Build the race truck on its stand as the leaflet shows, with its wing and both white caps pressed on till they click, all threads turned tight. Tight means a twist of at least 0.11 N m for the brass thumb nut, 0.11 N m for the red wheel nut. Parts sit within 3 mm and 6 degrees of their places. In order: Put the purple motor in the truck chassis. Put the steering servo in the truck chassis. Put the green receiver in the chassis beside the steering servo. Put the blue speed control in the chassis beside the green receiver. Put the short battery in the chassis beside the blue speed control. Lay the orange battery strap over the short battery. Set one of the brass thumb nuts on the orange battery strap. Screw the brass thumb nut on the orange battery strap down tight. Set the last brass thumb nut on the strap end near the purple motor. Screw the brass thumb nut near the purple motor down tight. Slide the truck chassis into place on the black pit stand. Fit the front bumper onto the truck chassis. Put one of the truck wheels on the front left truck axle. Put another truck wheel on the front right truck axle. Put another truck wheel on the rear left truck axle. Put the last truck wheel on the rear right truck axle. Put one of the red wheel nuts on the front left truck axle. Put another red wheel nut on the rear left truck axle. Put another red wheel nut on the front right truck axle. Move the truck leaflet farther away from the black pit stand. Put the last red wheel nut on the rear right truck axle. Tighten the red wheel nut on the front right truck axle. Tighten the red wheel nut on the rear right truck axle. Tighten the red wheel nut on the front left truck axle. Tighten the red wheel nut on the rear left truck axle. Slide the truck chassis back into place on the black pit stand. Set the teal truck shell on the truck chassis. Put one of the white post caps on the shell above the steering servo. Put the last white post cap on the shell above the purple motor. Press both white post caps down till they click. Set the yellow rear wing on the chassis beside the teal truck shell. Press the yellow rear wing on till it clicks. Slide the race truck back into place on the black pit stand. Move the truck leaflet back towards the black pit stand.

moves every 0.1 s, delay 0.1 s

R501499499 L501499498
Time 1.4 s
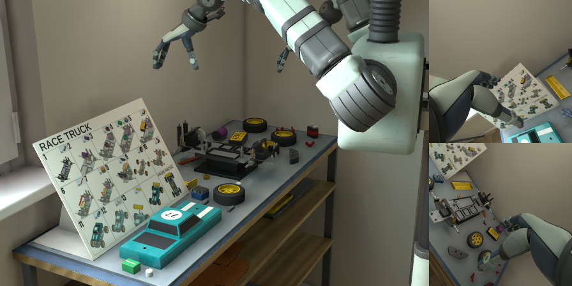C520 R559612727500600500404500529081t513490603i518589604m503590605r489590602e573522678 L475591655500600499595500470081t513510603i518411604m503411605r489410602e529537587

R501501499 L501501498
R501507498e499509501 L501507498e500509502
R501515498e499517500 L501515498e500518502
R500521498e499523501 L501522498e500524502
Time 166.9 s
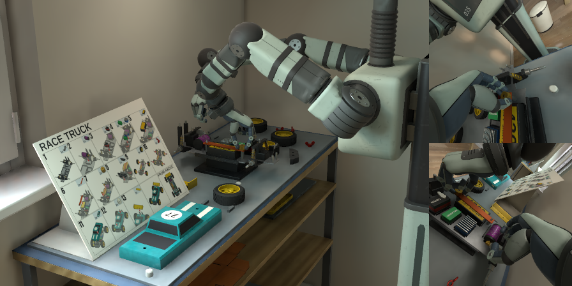C520 R493653728522598496449507414015t514520591i514559591m505537562r492534555e564599743 L519662696500600500401500488011t513472604i520449605m505447605r491466553e521573642

Lt501487496i499507498m500508497r500500498
Lr500500498
L501499499500504500500r500500498
L501499499500510500500r500500498
L500500500500518500500
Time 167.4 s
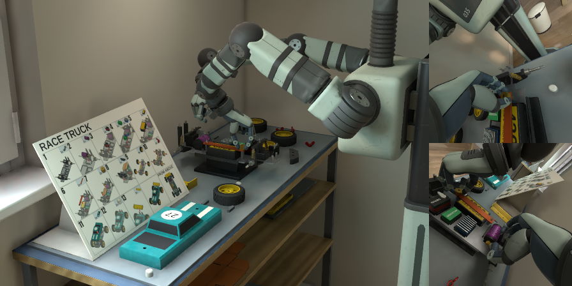C520 R493653728522598496449507414015t514520591i514559591m505537562r492534555e564599743 L519662696500600501400500494011t513472604i520450605m505447605r491466550e521573644

L500500500500524500500r500499498
L501499499500528501500
L500500499500528501500t499485494i499509497m500508497r500499498
L500500499500529500500t498483493i498510496
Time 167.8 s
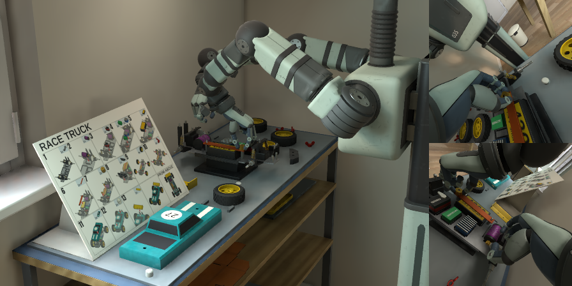C520 R493653728522598496449507414015t514520591i514559591m505537562r492534555e564599743 L519662697500600501405499531010t516471604i520449606m505448605r491465548e527573655

L500500498500529500500t497482493i498511496m500508496r500499499
L500500498500526500500t496483493m500509496r500499499
L500499498499522501500t495483493
L500499498499515501500
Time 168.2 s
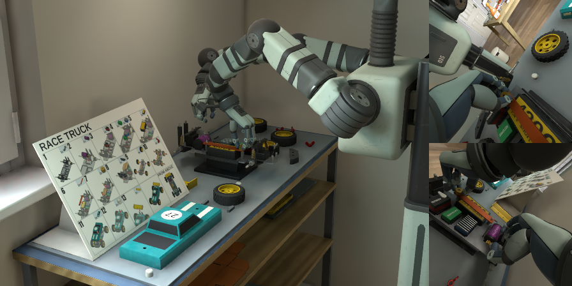C520 R493653729522598496449507414015t514520591i514559591m505537562r492534555e564599743 L518662697501600501422500563008t517470604i520450605m505449605r491464547e534574664

hold
L500499498500502500500
Lt493483493i498509497
hold
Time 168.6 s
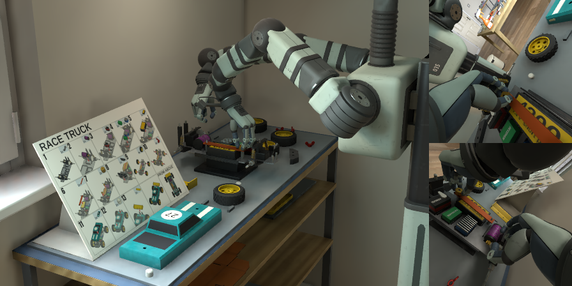C520 R493653729522598496449507414015t514520591i514559591m505537562r492534555e564599743 L518662697501600500427500568009t517470604i520450605m505448605r491464547e536574665

Lt496491497i499505498m500504498
Lt501500500i500501500m500501500
Lt500501500i500499500m500499500
hold
Lt499501500i500499500m500499500
Li500499500m500499500
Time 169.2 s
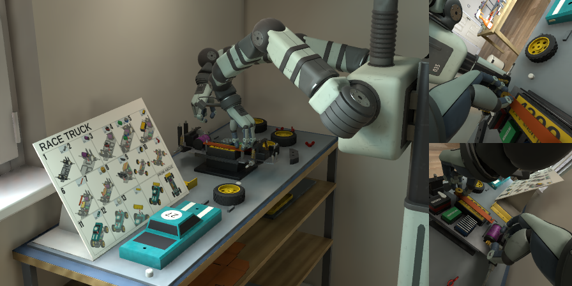C520 R493653728522598496449507414015t514520591i514559591m505537562r492534555e564599743 L518662697500600500427500568013t518472604i520448605m505446606r491464547e536574665

Lt499505500i500495500m500495500
Lt498505500i500495500m501494499r500501504
Lt497505500m501496500
Lt497503500m501500500r500501504
Lt497501500m500501500r500501504
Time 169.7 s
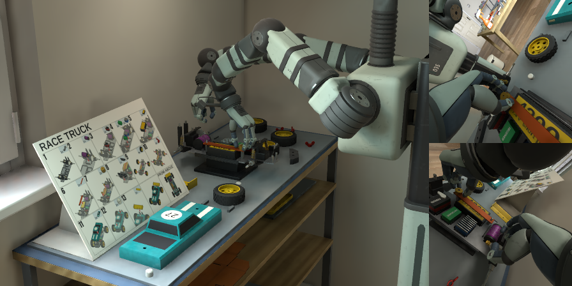C520 R493653728522598496449507414015t514520591i514559591m505537562r492534555e564599743 L518662696500600500427500568023t515478604i520443605m505441605r491465550e536574665

L502500499501500499500t498501500r500501504
L502500499501495499500r500501503
L502500499500486500500r500500502
L501500499500477500500
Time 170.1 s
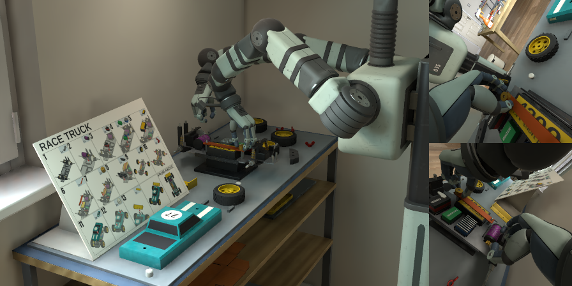C520 R493653728522598496449507414015t514520591i514559591m505537562r492534555e564599743 L519662697501600501424500565023t513479604i520443605m505443605r491466555e533574663

L501500499500468500500
L501500498500464500500
L501499499500462500500
L501499499500465500500
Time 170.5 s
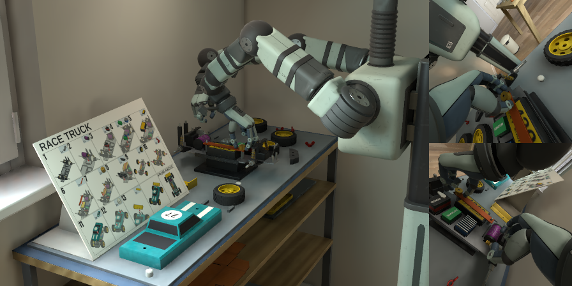C520 R493653728522598496449507414015t514520591i514559591m505537562r492534555e564599743 L519662697500600501403500524023t513479604i520443605m505442605r491466555e524573651

L501499499501472500500e485501472
L502499500501481500500
L501499500500491500500
L501499500
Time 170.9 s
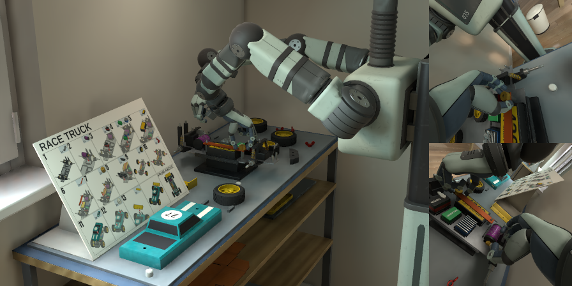C520 R493653728522598496449507414015t514520591i514559591m505537562r492534555e564599743 L519662696500600501401500488023t513479604i520443605m505442605r491466555e520573642

hold
hold
Lt500497500i500504500m500503500
Lt500496500i500506500m500504500
